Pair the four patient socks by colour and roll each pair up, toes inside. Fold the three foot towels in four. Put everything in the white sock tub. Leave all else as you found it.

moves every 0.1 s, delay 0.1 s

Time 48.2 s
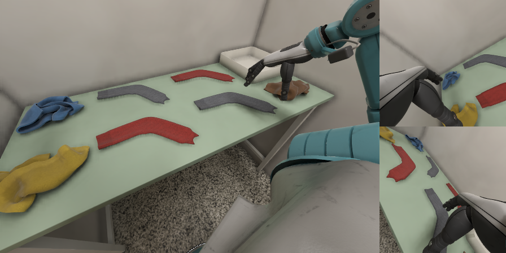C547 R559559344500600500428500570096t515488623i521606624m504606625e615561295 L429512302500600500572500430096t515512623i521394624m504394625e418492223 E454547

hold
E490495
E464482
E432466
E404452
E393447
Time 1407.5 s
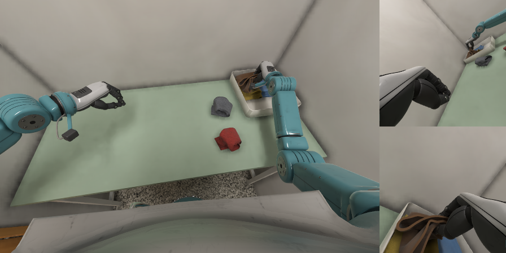C558 R583612394499583555519446582004t513530625i522548625m504550627e578598277 L439592331527588538449547428000t514458623i523450625m504450626e371564237 E495558

R499506496
R499504498501502500500
Lt501498500
R500501499 Li500503499
hold
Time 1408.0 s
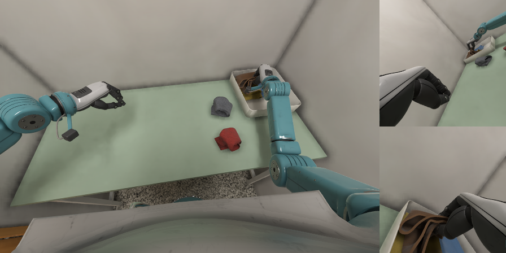C558 R583614393502582557522444580004t513530625i522548625m504550627e574601275 L439591331527588538449547428000t514458623i522449626m504450626e371564237 E495558

hold
hold
R500501500
R501502499 Li499502499
R502503498500499499500
R503504498501498499500
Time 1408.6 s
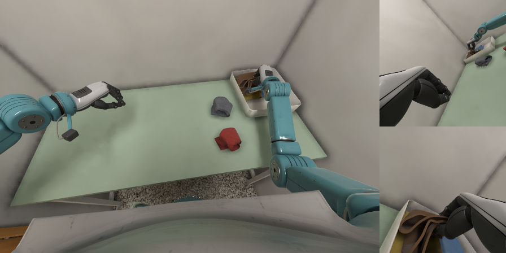C558 R583615393502582557522444580004t513530625i522548625m504550627e574601274 L439592331527588538449547428000t514458623i522450626m504450626e371564237 E495558

R503504498501497499500
R503504498501497500500
R504504498500497500500
R505504498500496499500
R505504498501496499500
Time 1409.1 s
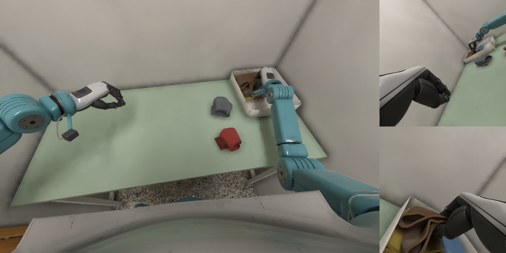C558 R585617392500581558517443580004t513530625i522548625m504550627e579601273 L439591331527588538449547428000t514457623i522449626m504450626e371564237 E495558

R505503498501495499500
R505502499501495499500
R506502499500495499500
R505503499500495499500 Lt500499499
R506502499501495499500
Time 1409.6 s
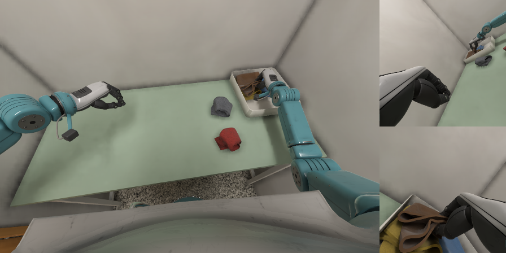C558 R588618391496581559509442581004t514530625i522548625m504550627e587598271 L439592331527588538449547428000t514457623i522449626m504450626e371564237 E495558

R507502499501495499500
R506502499500495499500
R505502500500494499500
R506502499501494499500
R506502499501495499500
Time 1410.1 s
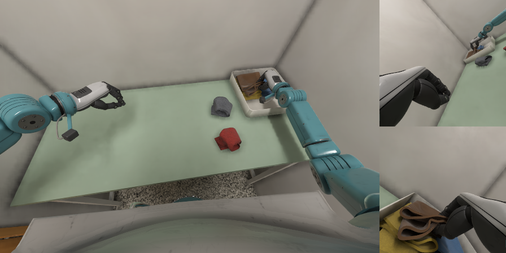C558 R590619391492580559500441581004t514530625i522548625m504550627e597593271 L439592331527588538449547428000t513458623i522450625m504450626e371564237 E495558

R505501499501495499500
R507501499500495499500
R507501499500495499500
R506502499500496500500
R504501499 Lt501498500
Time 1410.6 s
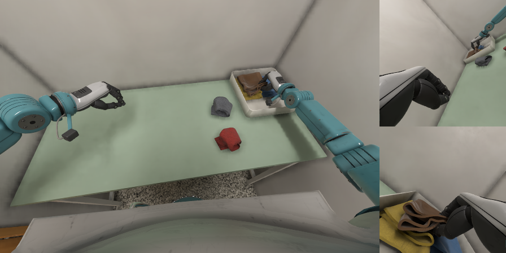C558 R593620390489580559492440579004t514530625i522548625m504550627e608584272 L439591331527588538449547428000t513458623i522450625m504450626e371564237 E495558

hold
hold
hold
R500500500500500499500
hold
hold
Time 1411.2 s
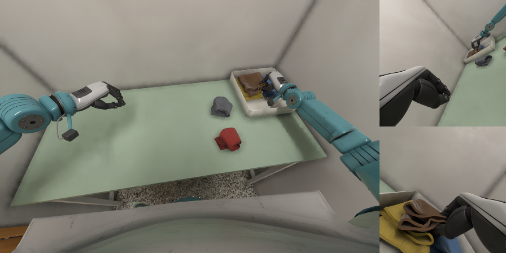C558 R594620390488580559491440579004t514530625i522548625m504550627e611581273 L439592331527588538449547428000t514458623i522450625m504450626e371564237 E495558

hold
hold
R501501500
R502501500499500500500
R503501499498500500500
R504502499498500499500
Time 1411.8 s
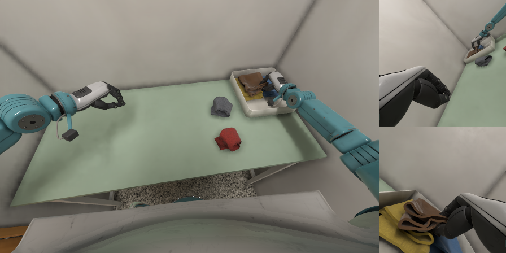C558 R594621390488580558491441580004t514530625i522548625m504550627e611580273 L439591331527588538449547428000t514458623i522450625m504450626e371564237 E495558

R505502499498500499500
R505501499498500499500
R503501499498500499500
R502501499
R501501500499500500500
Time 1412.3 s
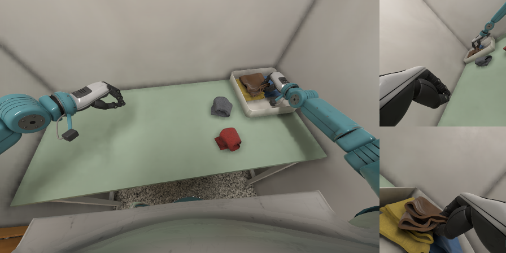C558 R596621389490582556490443582004t514530625i522548625m504550627e612579274 L439591331527588538449547428000t514458623i522450625m504450626e371564237 E495558

hold
hold
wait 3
R500500501t505537485i497481490m501488493
R500500502499500500500t503523492i499495497m501498496 Lt500499500
R500500503t501505498i500513501m499512498
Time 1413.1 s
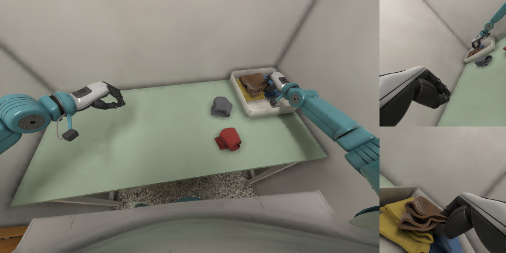C558 R597622390489583555490444582005t515530625i522549625m507550627e612578274 L439591331527588538449547428000t514458623i522450625m504450626e371564237 E495558

R500499504499500499500t500496499i499518501m497514499 Lt501499499
R500499504499501499500t500494500i499516499m498514499
R500500504t500493500i499511498m498510499
R500500502499500500500i500502499m499503500
Rt500499500
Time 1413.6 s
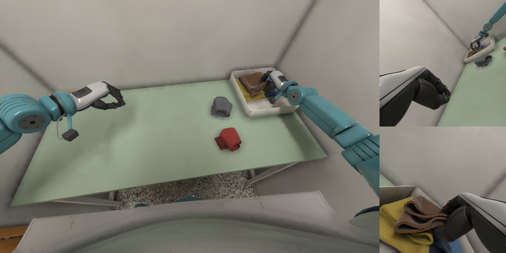C558 R597622391490584554490445583029t515526624i521570625m503569625e611578276 L439591331527588538449547428000t514458623i522450625m504450626e371564237 E495558

R500500500t500501500
Ri500498500m501499500
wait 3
R500500499
R500500497
R500500495
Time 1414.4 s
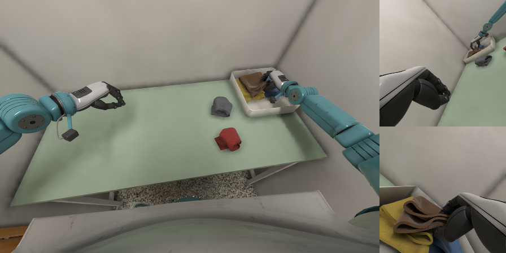C558 R597622391490584553490446583026t515526624i521567625m504568625e611577276 L439592331527588538449547428000t514458623i522450625m504450626e371564237 E495558

R500500495
R500500495499501500500
R501500494
R501500494
R502499494
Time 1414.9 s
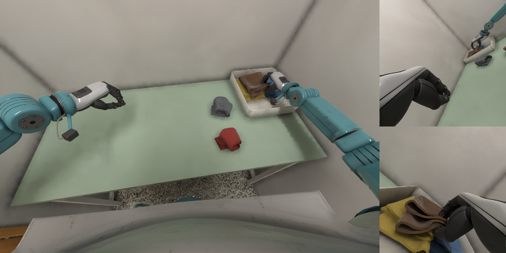C558 R597621388491585553491447584026t515526624i521567625m504568625e611580273 L439592331527588538449547428000t514458623i522450625m504450626e371564237 E495558

R501499494499501499500
R501500494
R500499495
R501499495499500500500t500502500
R501499494t501506499i500497500m500498500
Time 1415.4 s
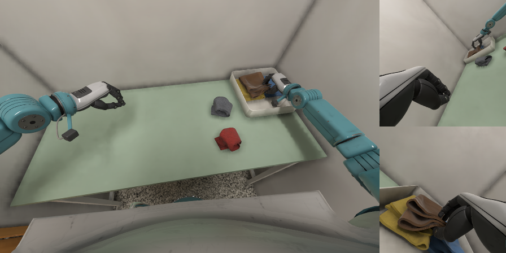C558 R598621385492585552491448585026t515526624i521567625m504568625e612582269 L439591331527588538449547428000t514458623i522450625m504450626e371564237 E495558

R501500494499501499500t501511498i500494499m500496499 Lt501498500
R500499494i500494499m500496499
R500500494499501500500t500504499i500497499
R501499494499501500500t500499500i500499500m500499500
R501499494t499498501i500500501
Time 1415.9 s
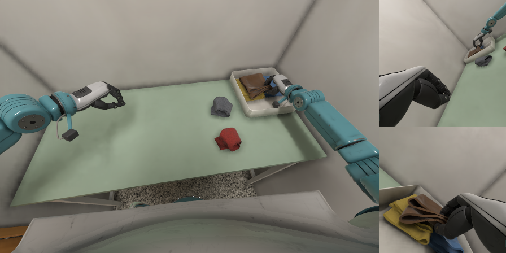C558 R598621382493586551492449586013t516535623i521562624m504564624e612583266 L439592331527588538449547428000t514458623i522450625m504450626e371564237 E495558

R500499495499500499500t499497501i500501501
R501498495499501499500
R501498494498501499500
R500499494
R500498495498500500500
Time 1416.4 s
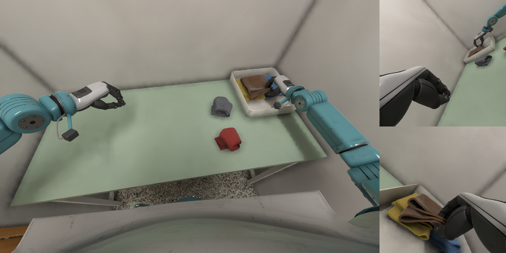C558 R598620379495587549492451587017t515531624i521563625m504564625e613584264 L439591331527588538449547428000t514458623i522450625m504450626e371564237 E495558

R500498495
R500497495499501500500
R500497495498501499500m500500501
R499496496t500499501
R499495497498500500500t500499500
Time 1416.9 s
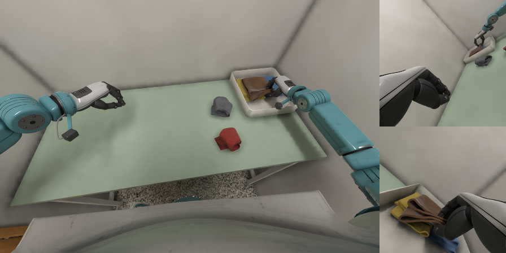C558 R598619376496589546493454588017t515531624i521563625m504564625e614584262 L439591331527588538449547428000t514458623i522450625m504450626e371564237 E495558

R499496497498500500500m500499500
R499495497498501500500t500501500
R499495497
R499495497499500500500
R499495498498500499500
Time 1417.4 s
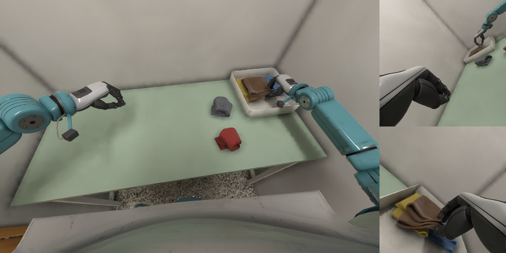C558 R598616374497590544494456590017t515531624i521563625m504563625e615584261 L439592331527588538449547428000t514458623i522450625m504450626e371564237 E495558

R498495498t500495500i500504500m500504500
R498494498499500500500
R499494498499500500500
R499494499498500500500
R498494499
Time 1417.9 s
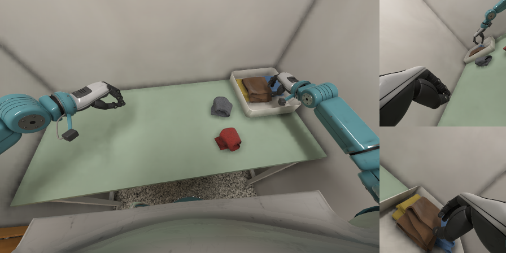C558 R597613373498591541493459591025t515527624i521567625m504567625e616582261 L439591331527588538449547428000t514458623i522450625m504450626e371564237 E495558

R498494499499500500500
R498495499499500500500
R498495499499500500500
R498495499499500500500
R499494499498500500500
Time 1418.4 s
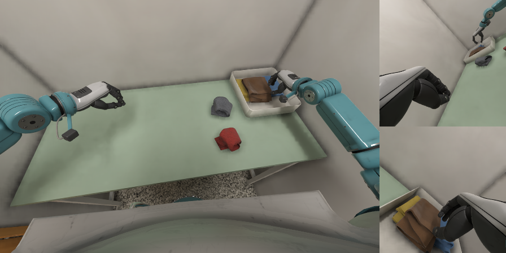C558 R596611373498592539493461592026t515527624i521567625m504567625e617581261 L439592331527588538449547428000t514458623i522450625m504450626e371564237 E495558

R499494500
R499496500
hold
hold
hold
R497497498499498500500t500495500i500504500m500505500
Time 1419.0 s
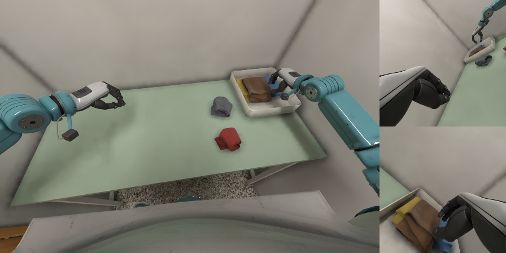C558 R596609372498593538493462592026t515527624i521567625m504567625e617580262 L439591331527588538449547428000t514458623i522450625m504450626e371564237 E495558

R493493495499496500500t500490500i500510500m500510500
R489488491498493500500t500485500i500514500m500515500
R486485487497489500500t500483500i500517500m500516500
R483483484497487500500t500482500i500517500m500517500
R482483483497486500500t500482500i500517500m500517500
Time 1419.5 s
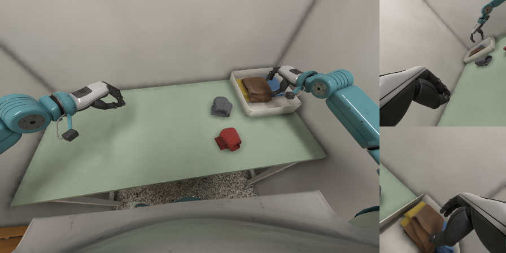C558 R591603368493594534482465592061t515509624i521585626m504585626e621576261 L439591331527588538449547428000t514458623i522450625m504450626e371564237 E495558

R482485483497486500500t500482499i500516499m500517500
R483488484498486500500t500488498i500512498m500513499
R483493484499485500500
R484496484499485500500m500503500
R484498485499485500500
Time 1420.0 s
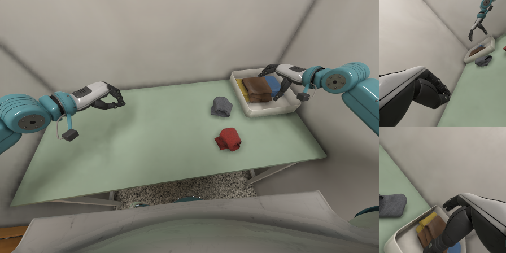C558 R581597359486595528458469585096t515489623i521605624m504606625e626567259 L439592331527588538449547428000t514458623i522450625m504450626e371564237 E495558

R485499485500485501500
R485498485500486501500
R486498485500486500500
R486499485500485500500
R486500486500485500500
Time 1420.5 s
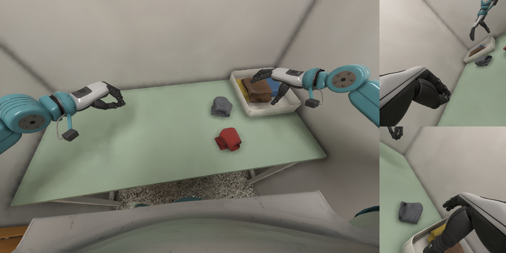C558 R573596351479595524437469571096t515488623i521606624m504607626e628565258 L439591331527588538449547428000t514458623i522450625m504450626e371564237 E495558

R486500486500485500500
R486499486500485500500
R487499486500486500500
R487500486499486500500
R486500486499485500500
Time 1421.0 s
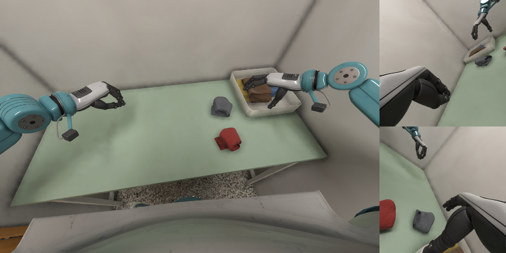C558 R566596343474595518420469552096t515488623i521606624m504607626e627566259 L439591331527588538449547428000t514458623i522450625m504450626e371564237 E495558

R486500486500485500500
R487500485500485501500
R487501485499485501500 Lt500499500
R487502485499485501500
R487504484500485501500 Lt500499499
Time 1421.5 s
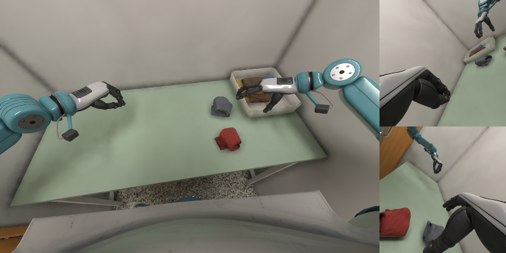C558 R558596335470595509409468528096t515488623i521606624m504607626e624569262 L439591331527588538449547428000t513458623i522450625m504450626e371564237 E495558

R487506483500484502500
R488507484500484502500
R488508485500484503500
R488510485500485503500
R488511485500486502500
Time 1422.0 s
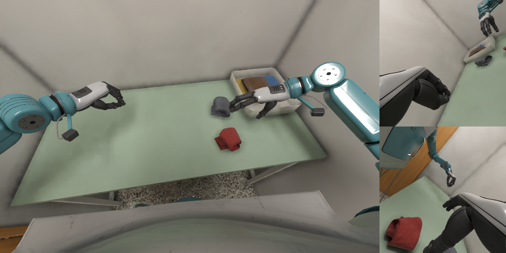C558 R551600326464593500407464501096t515488623i521606624m504607626e620574265 L439592331527588538449547428000t513458623i522450625m504450626e371564237 E495558

R489512486500486502500
R491513488500488503500
R492516490500490503500 Lt501498500
R493519491499491503500
R494521493499493502500
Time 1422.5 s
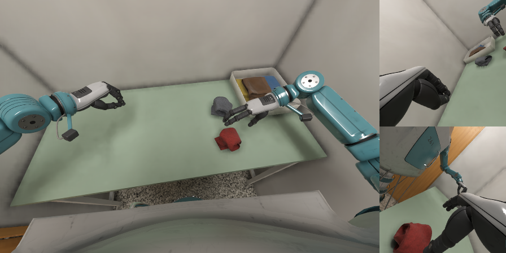C558 R546607319461592492410460481096t515488623i521606624m504607626e616579267 L439591331527588538449547428000t513458623i522450625m504450626e371564237 E495558

R496519496499495502500
R498515497
R499508499500499501500
R500503500
hold
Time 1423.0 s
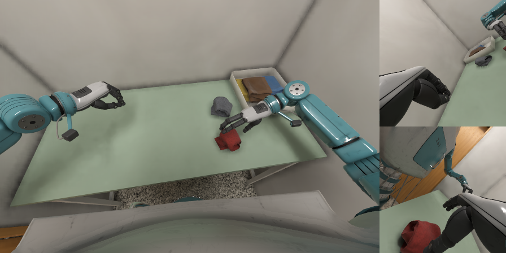C558 R545614317459590489413457475096t515488623i521606624m504607626e612583267 L439591331527588538449547428000t514458623i522450625m504450626e371564237 E495558

R500500500
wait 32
R500501500
R500504501
R500506501500500499500
R500506500
R500505500
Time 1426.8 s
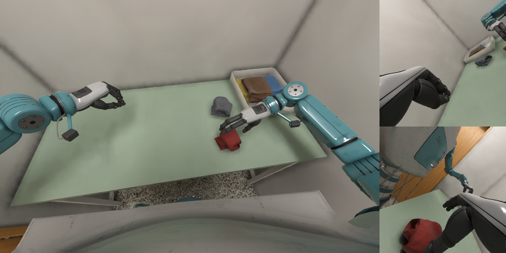C558 R545616317459591489413458475096t515488623i521606624m504607626e612584267 L439592331527588538449547428000t514458623i522450625m504450626e371564237 E495558

R500506500
R500506501500500499500
R500506501
R501505501
R501506500
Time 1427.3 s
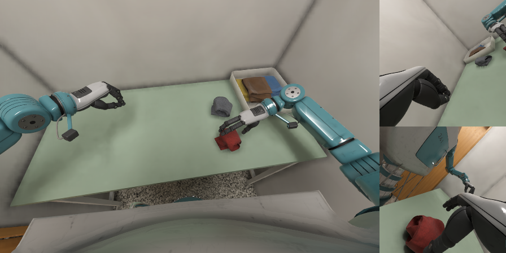C558 R545619318460591489412459476096t515488623i521606624m504607626e611584267 L439592331527588538449547428000t514458623i522450625m504450626e371564237 E495558

R500506500
R500506500500500499500
R500506500
R500506500
R500506500
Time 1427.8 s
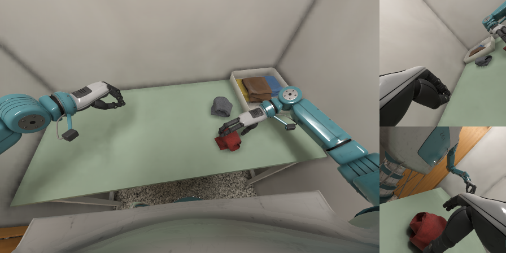C558 R545622318461591489412459475096t515488623i521606624m504607626e610585267 L439591331527588538449547428000t514458623i522450625m504450626e371564237 E495558

R500506500500500499500
R500506500
R500506500
R500506500
R500506500501500499500
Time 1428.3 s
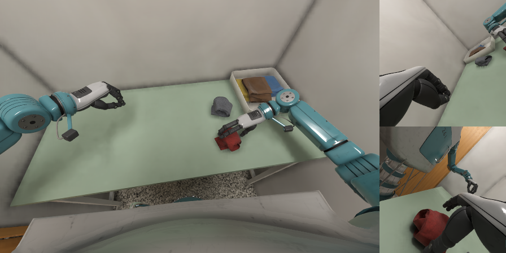C558 R545625318462592489412460476096t515488623i521606624m504607626e609586267 L439591331527588538449547428000t514458623i522450625m504450626e371564237 E495558

R500506500
R500504500
R500502500
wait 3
R500501500t500510502i500491502m500496500
R500502500t500515502i500486502m500490500
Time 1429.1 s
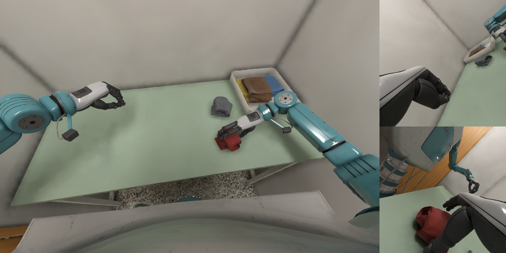C558 R545627318463592490411461475096t515488623i521606624m504607626e609587267 L439591331527588538449547428000t514458623i522450625m504450626e371564237 E495558

Rt500516501i500485501m500489500
R500502500t500512500i500489500m500489500
Rt500511500i500490500m500488500
R500502500t500513500i500489500m500488500
R499502500t500513500i500489500m500488500
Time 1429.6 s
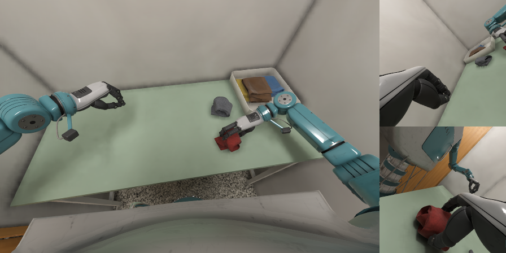C558 R545628318463592490411461475065t515508624i521586626m504591626e608587267 L439591331527588538449547428000t514458623i522450625m504450626e371564237 E495558

R499502499i500490500m500488500
R500502500t500502500i500494500m500489500
Rt500502500m500494500
R500501500t501504499i500495499m500498499
R500502499t501517496i500487497m500495498
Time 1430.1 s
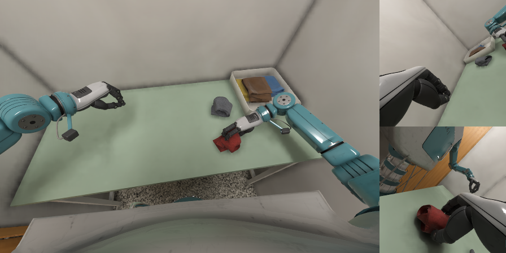C558 R545629318463592490411461475039t515520625i521573626m504573626e608587267 L439591331527588538449547428000t514458623i522450625m504450626e371564237 E495558

Rt502526493i499482495m500492497
R499502500t501516496i500488497m500494499
R499502501t500504500i500496500
R500502500t500499501i500498501m500499501
R500502500t500497501i500499501
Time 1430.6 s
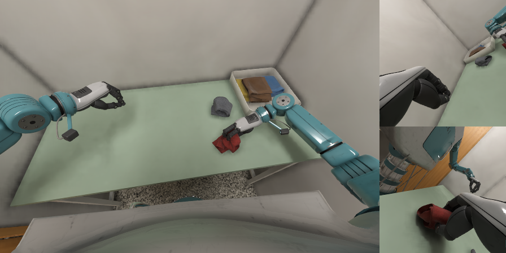C558 R545630318463592490411461475013t516536621i521561623m504567624e608588267 L439592331527588538449547428000t514458623i522450625m504450626e371564237 E495558

Rt500498501m500499501
R499502500t500498501
Rt500498501i500499500
hold
hold
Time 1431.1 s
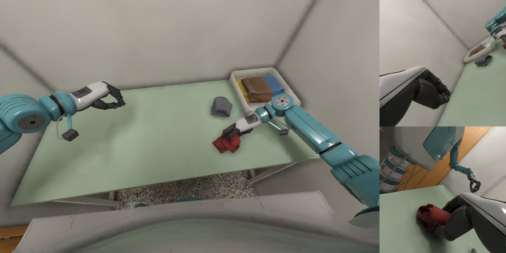C558 R545631318463592490411461475019t515530624i521561625m504566625e607588267 L439591331527588538449547428000t514458623i522450625m504450626e371564237 E495558

hold
hold
Rt500499500i500501500
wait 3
R500498500
R500495500500499499500
R500491500
R499488500500500498500
R500486500500500498500
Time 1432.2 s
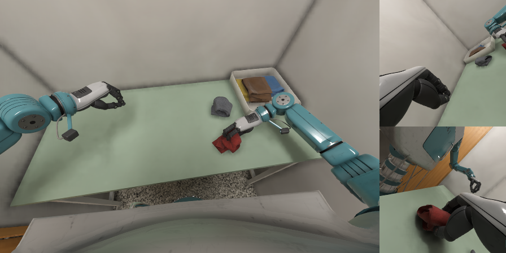C558 R545629318463592489411462474020t515529624i521562625m504566625e608587267 L439592331527588538449547428000t514458623i522450625m504450626e371564237 E495558

R500484500501500498500
R500483500501501497500
R499483501501502496500
R500483501501503496500
R500483501501503496500e509490501
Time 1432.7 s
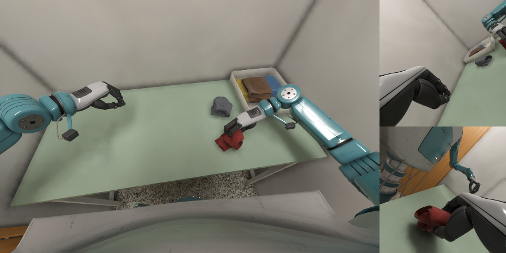C558 R545621318468594491409467475020t515529624i521562625m504566625e611584268 L439591331527588538449547428000t514458623i522450625m504450626e371564237 E495558

R500484502501504496500
R500484502501505496500
R501484502501505497500
R501484502500505497500
R501485503500507496500
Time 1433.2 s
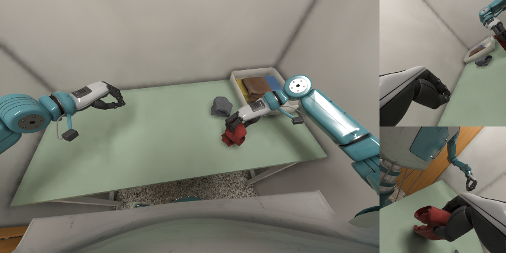C558 R545612318475597495405474482020t515529624i521562625m504566625e615579268 L439591331527588538449547428000t514458623i522450625m504450626e371564237 E495558

R502485504501508496500
R503485505501510496500
R503486506500511496500
R503487507500511496500
R503488507500510497500
